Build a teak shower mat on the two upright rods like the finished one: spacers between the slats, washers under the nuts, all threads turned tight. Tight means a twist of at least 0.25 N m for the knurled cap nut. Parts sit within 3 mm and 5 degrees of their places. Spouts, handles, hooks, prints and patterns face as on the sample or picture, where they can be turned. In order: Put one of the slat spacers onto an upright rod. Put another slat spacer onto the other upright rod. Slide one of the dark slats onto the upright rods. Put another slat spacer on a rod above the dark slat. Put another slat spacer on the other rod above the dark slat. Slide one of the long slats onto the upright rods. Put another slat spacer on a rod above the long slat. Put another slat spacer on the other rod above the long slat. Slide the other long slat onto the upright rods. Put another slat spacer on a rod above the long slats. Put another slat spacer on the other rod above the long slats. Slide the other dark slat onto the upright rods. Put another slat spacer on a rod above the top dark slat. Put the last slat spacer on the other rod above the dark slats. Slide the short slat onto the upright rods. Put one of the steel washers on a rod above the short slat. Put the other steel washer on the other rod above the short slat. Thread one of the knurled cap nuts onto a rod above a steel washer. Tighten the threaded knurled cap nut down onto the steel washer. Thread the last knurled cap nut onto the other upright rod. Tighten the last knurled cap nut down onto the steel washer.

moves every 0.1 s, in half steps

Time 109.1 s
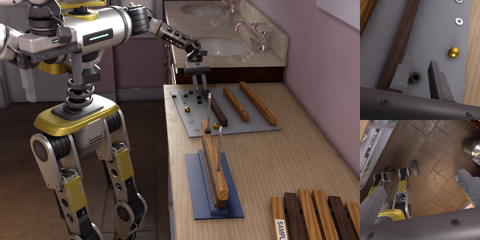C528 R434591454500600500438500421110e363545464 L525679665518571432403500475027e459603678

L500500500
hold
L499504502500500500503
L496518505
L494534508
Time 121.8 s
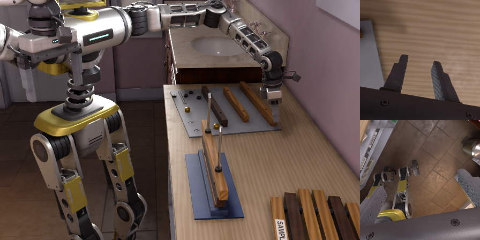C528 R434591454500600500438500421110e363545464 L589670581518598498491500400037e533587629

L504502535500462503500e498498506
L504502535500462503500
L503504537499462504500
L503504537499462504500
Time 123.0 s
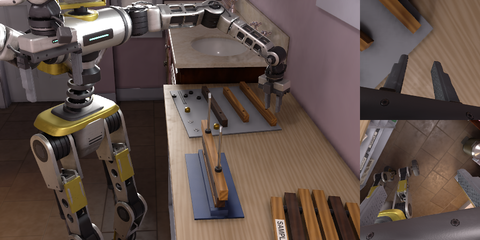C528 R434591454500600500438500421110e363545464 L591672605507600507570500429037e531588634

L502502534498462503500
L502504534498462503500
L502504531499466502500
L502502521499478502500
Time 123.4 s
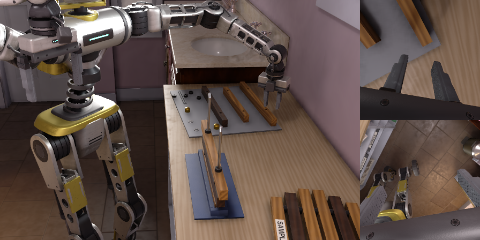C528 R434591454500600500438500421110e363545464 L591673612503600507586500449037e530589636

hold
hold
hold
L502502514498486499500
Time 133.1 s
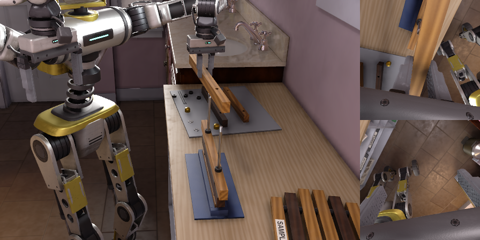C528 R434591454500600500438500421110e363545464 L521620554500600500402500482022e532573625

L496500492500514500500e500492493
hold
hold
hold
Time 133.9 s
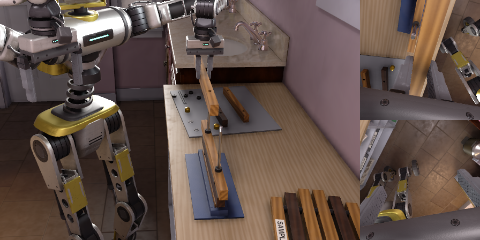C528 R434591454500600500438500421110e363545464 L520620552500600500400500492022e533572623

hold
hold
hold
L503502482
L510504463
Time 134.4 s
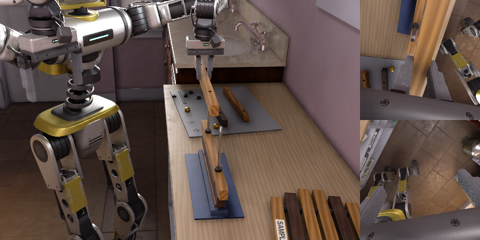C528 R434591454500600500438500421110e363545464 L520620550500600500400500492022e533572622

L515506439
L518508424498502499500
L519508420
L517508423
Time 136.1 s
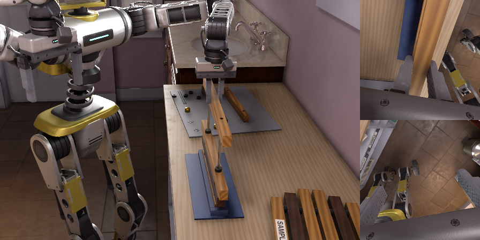C528 R434591454500600500438500421110e363545464 L527628525500600500400500493022e535574596

L500518500
L500540500e503514500
L500564500e504524498
L500578500e504530495
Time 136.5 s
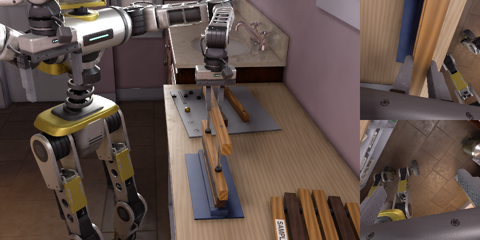C528 R434591454500600500438500421110e363545464 L527636525500600500400500493022e535577596

L499584502
L500580500
L500568500
L500552500
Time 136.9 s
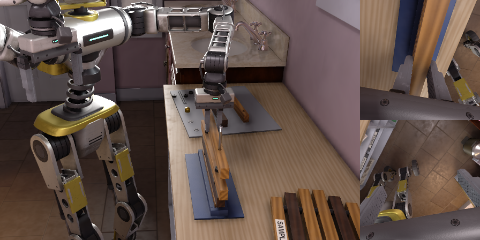C528 R434591454500600500438500421110e363545464 L527654525500600500400500493022e536585595

L499534502
L500520500
L500510500
hold
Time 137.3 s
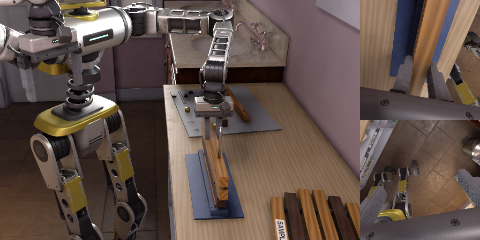C528 R434591454500600500438500421110e363545464 L527659525500600499400500493022e536588595

hold
L500502500502500501512
hold
hold
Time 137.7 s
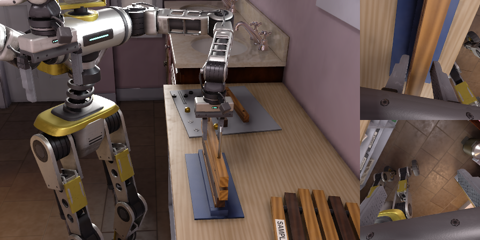C528 R434591454500600500438500421110e363545464 L527660525500600500400500493034e536588594

hold
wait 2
L500480500500500500490
L503458502
L520440507498498499500
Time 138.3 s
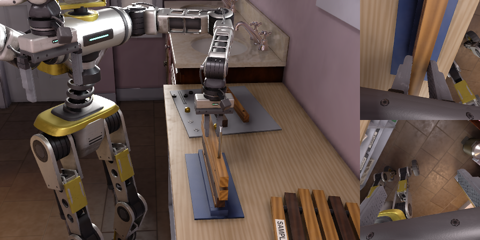C528 R434591454500600500438500421110e363545464 L527655525500600500400500493024e536586595

L542438514496496499500
L569462524493494500500
L592494533493492500500
L603514539490490500500
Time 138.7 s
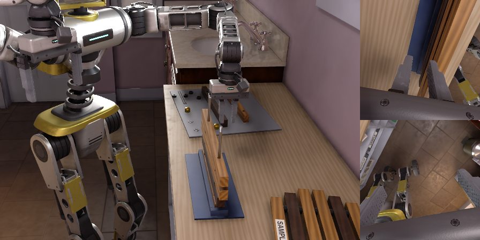C528 R434591454500600500438500421110e363545464 L541647530501600496401500489024e536583604

L602516543488490499500e499508552
L598516549488490496500
L592516558488490496500
L583520569487490498500
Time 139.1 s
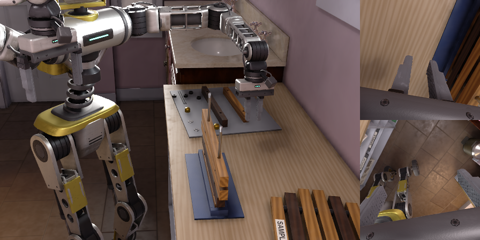C528 R434591454500600500438500421110e363545464 L562651540503599487402500481024e536586615

L575520577485490497500
L558522587484490495500
L542522595484488495500
L521524603485488497500
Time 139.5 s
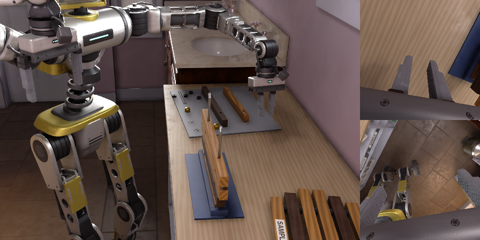C528 R434591454500600500438500421110e363545464 L575655559507597475404500473024e532590632

L506524604485490497500
L489522603485492494500
L475522601486492495500
L464520600488492496500
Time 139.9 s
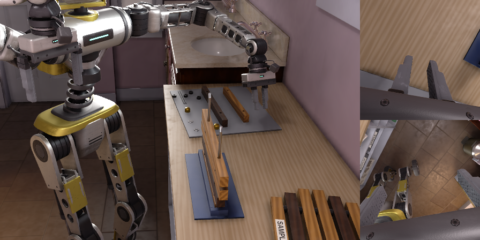C528 R434591454500600500438500421110e363545464 L574660582512593466406500467024e520591652

L458520598488494496500
L453520597488494496500
L450520595490494497500e419488562
Re500504500 L450520595490494497500e415492554
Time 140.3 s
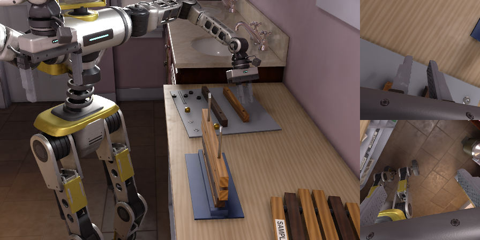C528 R434591454500600500438500421110e363546464 L564665603517589459408500462024e502588668

L451518593488494496500e412492549
L451518593489494495500e413496540
L448520594491494496500
L450520595491494496500
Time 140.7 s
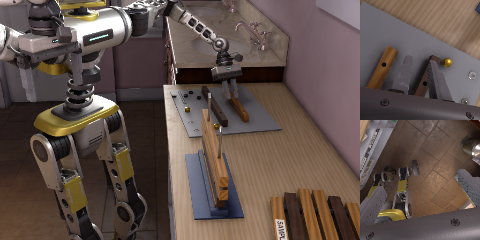C528 R434591454500600500438500421110e363546464 L553669624523585452409500458024e483587677

L451518598489494495500
L450518595489496495500
L450518595489496495500e414538506
L450520595489494495500e426544500
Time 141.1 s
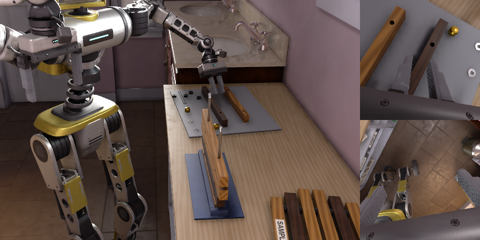C528 R434591454500600500438500421110e363546464 L542673645528580447411500454024e464592680

L450520595489494495500e435544494
L451518593491496496500
L454518590491496496500
L459516579492496494500
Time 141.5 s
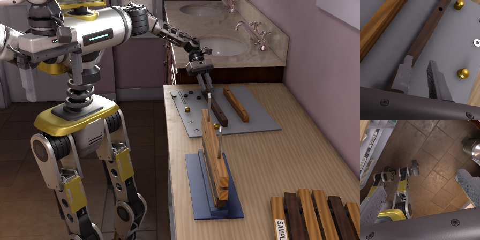C528 R434591454500600500438500421110e363545464 L531677665534574442413500450024e452601678

L466512567494496495500
L476508547497496498500
L486506529498498499500
L494504515
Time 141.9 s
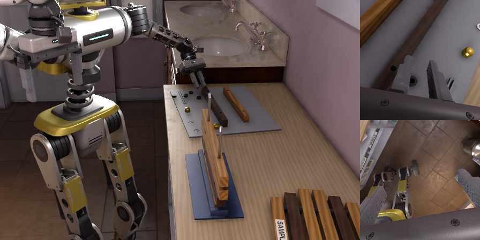C528 R434591454500600500438500421110e363545464 L525679675537571440415500448024e450605677

L497502508
hold
hold
L498516506500500500503
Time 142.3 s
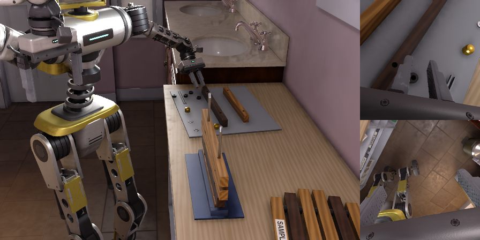C528 R434591454500600500438500421110e363545464 L525679677537571440415500448024e451605677

L495536511
L496550509
L498552503
L500542500
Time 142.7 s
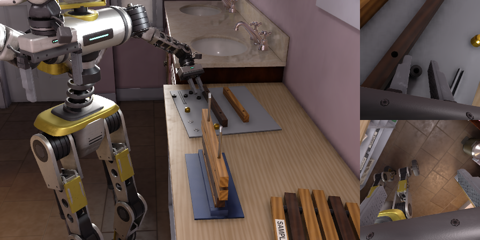C528 R434591454500600500438500421110e363545464 L524688678537571440415500448027e454612675

L500528500
L500516500
hold
hold
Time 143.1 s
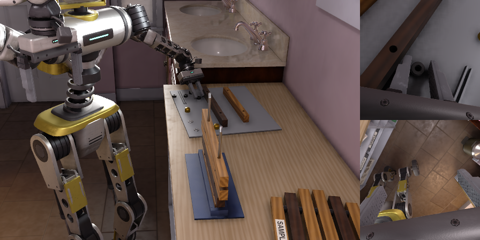C528 R434591454500600500438500421110e363545464 L524693678537571440415500448027e456614674

L499500502
hold
hold
L500500500500498500487
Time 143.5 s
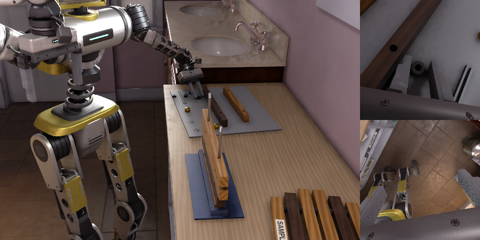C528 R434591454500600500438500421110e363545464 L524693678537571440415500448027e456614674

hold
L500500500
hold
L500500500500502500493
L500500500500502500504
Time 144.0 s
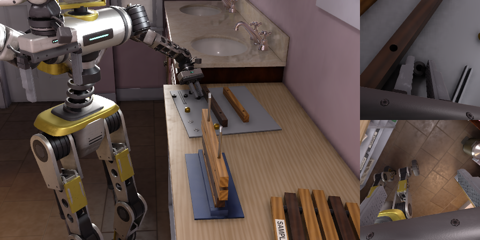C528 R434591454500600500438500421110e363545464 L524693678537571440415500448019e455614674

hold
hold
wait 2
L500480500
L501458498
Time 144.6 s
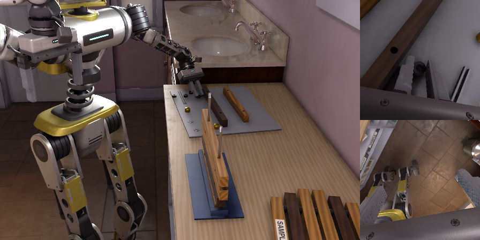C528 R434591454500600500438500421110e363545464 L524690679537571440415500448019e455613675

L503434490500504500500
L508416479499508502500
L516416455499520502500
L524426431498530499500
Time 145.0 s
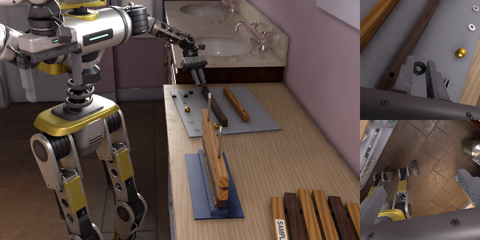C528 R434591454500600500438500421110e363545464 L526673671530571436410500457019e452602678

L528434419498534499500e521468508
L526438415498536499500e530474507
L524442411500536500500e535472506
L520444408500534500500e539476504
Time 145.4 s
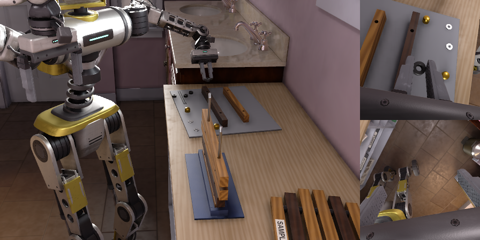C528 R434591454500600500438500421110e363546464 L532660652512571431402500483019e458595679

L518446409499532502500e536484502
L516448407497530500500e542482501
L513450405498530499500e543484499
L509450403500528500500e547488497
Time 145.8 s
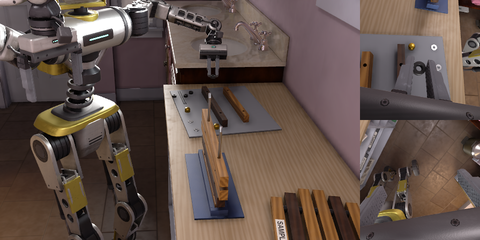C528 R434591454500600500438500421110e363546464 L535648632496571430400500506019e467591680

L507454403500528500500e551490495
L505458402499526502500e556496491
L503458401497524500500e561498488
L501460401498522499500e561498485
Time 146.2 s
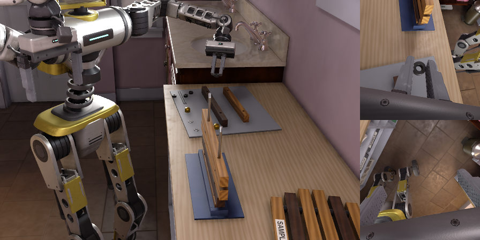C528 R434591454500600500438500421110e363545464 L536639610482571431403500525019e479589678

L496464400500520500500e564502480
L493466398500520500500
L491468397498518499500
L489470397498516499500
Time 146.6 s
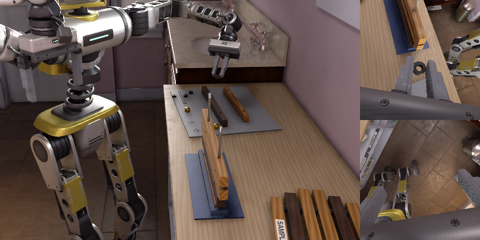C528 R434591454500600500438500421110e363546464 L534632588473571435408500538019e494589673

L487472396500516500500
L485474395500514500500
L486476398500514500500
L485478402498512499500
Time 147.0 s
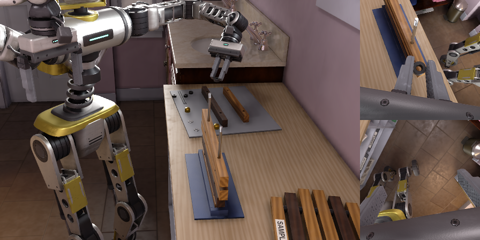C528 R434591454500600500438500421110e363546464 L531626565466571439413500549019e510588662

L486480415497510500500
L488484432499508502500
L493488452500506500500
L495492469
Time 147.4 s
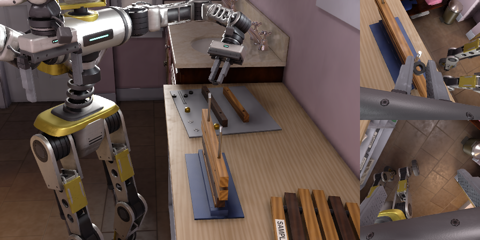C528 R434591454500600500438500421110e363546464 L529623552462571441416500554019e521587651

L499496484498502499500
L499498494
hold
L500500500
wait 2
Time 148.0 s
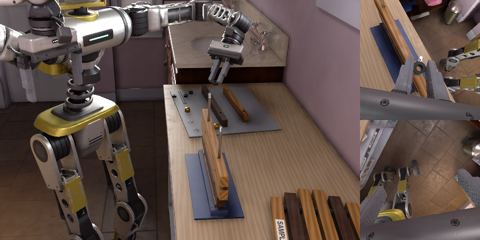C528 R434591454500600500438500421110e363546464 L529623550462571440416500554019e522587650

L489508487
L481516476
Re500500500 L479518475e511494485
L483516480
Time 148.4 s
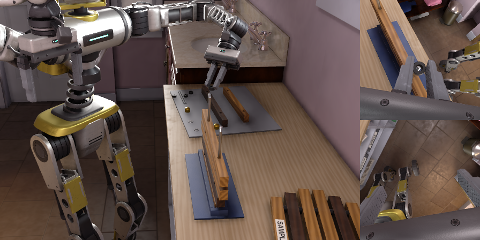C528 R434591454500600500438500421110e363546464 L525626546462571440416500554019e523587647

L490512490
L495514496
L500514500
L500516500
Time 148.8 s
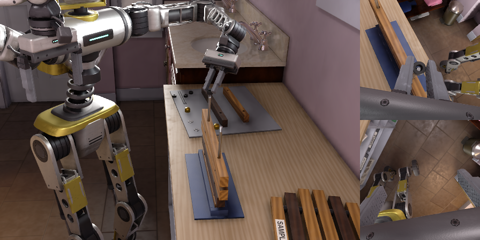C528 R434591454500600500438500421110e363546464 L524629545462571440416500554019e524587647

L500530500
L500548500
L500568500
L500578500
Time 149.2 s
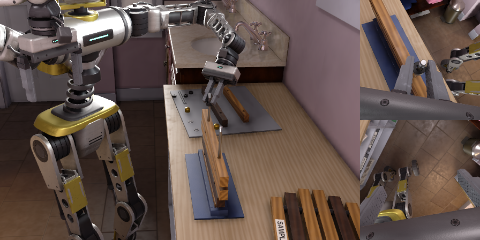C528 R434591454500600500438500421110e363546464 L524641545462571440416500554019e524589646

L500572500
L502558501
L500540500
L500524500
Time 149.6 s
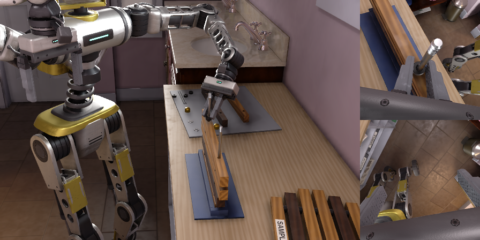C528 R434591454500600500438500421110e363546464 L524652545462570440416500554019e525593644

L499512502
hold
hold
L502502501502500501515
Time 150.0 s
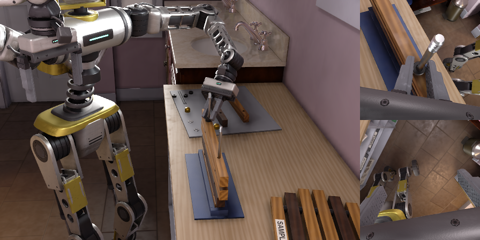C528 R434591454500600500438500421110e363546464 L524653545462571440416500554022e525593644

hold
hold
hold
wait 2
L508488513500500500496
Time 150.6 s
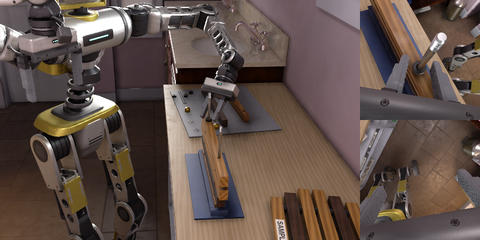C528 R434591454500600500438500421110e363546464 L525653545461571441416500554034e525593644

L516478532
L517474557501500498500
L508478580502500497500
L487494595505498496500
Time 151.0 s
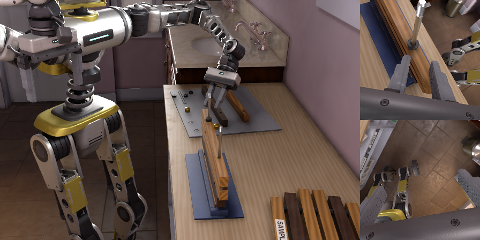C528 R434591454500600500438500421110e363546464 L527648560463572441416501554030e519591653

L468510601507498498500
L461520603507498498500
L464524603507498498500
Re500500500 L467524602508498496500e413486555
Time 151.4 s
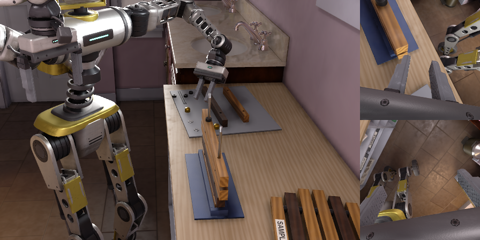C528 R434591454500600500438500421110e363546464 L519652582466576445415500552030e503587668

L469526603505496496500
L471526603505496496500
L470528605507496498500
L473526604507498498500e418482524
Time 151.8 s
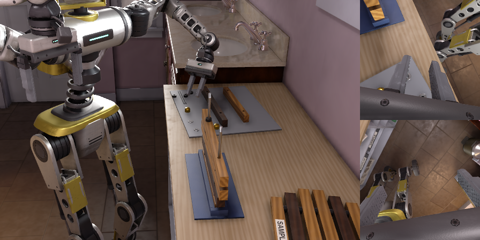C528 R434591454500600500438500421110e363546464 L512658605470579447413500549030e483583677

L475528605506496499500e423486518
L476528604504496498500e433486510
L476530604506496499500e444488506
L476530604507496498500e448490504
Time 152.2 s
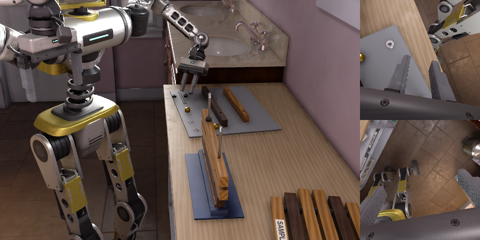C528 R434591454500600500438500421110e363545464 L507664627473581448411500546030e468580679

L477530605505496496500e452496502
L477530605505496496500e460498500
L479528603506496499500e466504500
L477528602506496499500
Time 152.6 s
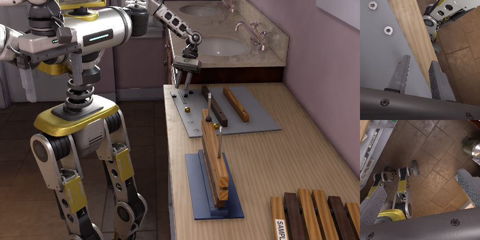C528 R434591454500600500438500421110e363546464 L502670650476584451410500543030e458580679

L477530605504496498500
L479530603505496496500
L479528599507496498500
L480524587506496499500
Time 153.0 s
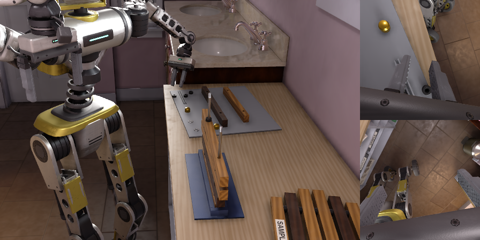C528 R434591454500600500438500421110e363546464 L497677672479586453409500540030e455584679

L482520571
L489514549503498500500
L495508531
L498504516503500500500
